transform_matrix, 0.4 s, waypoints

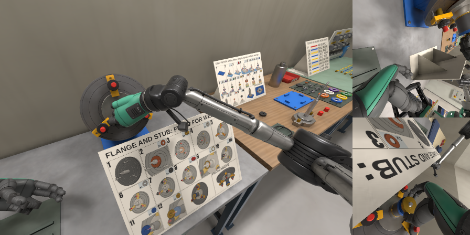R 521 80 252, 84 33 -42, -47 83 -30, 42, tips 14 19 124, 24 76 125, 6 76 125, -10 42 56, -22 42 51. L 324 276 163, -48 -88 7, -46 31 83, 75, tips 15 -2 124, 23 -92 126, 6 -91 125, -10 -40 66, -22 -39 60. Base. Head -10 36. Camera 103 -14 545, 77 -14 -62, -17 -99 1
right matrix: -0.249 -0.474 0.844 0.521 -0.449 0.829 0.333 0.080 -0.858 -0.296 -0.420 0.252; gripper: 0.042; thumb: 0.014 0.019 0.124; index: 0.024 0.076 0.125; middle: 0.006 0.076 0.125; ring: -0.010 0.042 0.056; little: -0.022 0.042 0.051
left matrix: 0.750 -0.458 -0.478 0.324 -0.368 0.312 -0.876 0.276 0.550 0.833 0.065 0.163; gripper: 0.075; thumb: 0.015 -0.002 0.124; index: 0.023 -0.092 0.126; middle: 0.006 -0.091 0.125; ring: -0.010 -0.040 0.066; little: -0.022 -0.039 0.060
base: 0.000 0.000 0.000
head: -0.168 0.629

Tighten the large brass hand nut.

right matrix: -0.195 -0.498 0.845 0.523 -0.546 0.771 0.328 0.080 -0.815 -0.398 -0.422 0.252; gripper: 0.044; thumb: 0.014 0.018 0.124; index: 0.024 0.077 0.125; middle: 0.006 0.078 0.125; little: -0.021 0.042 0.051
left matrix: 0.750 -0.458 -0.478 0.323 -0.368 0.312 -0.876 0.276 0.550 0.833 0.065 0.164; index: 0.024 -0.092 0.126; middle: 0.006 -0.092 0.125; little: -0.021 -0.039 0.059
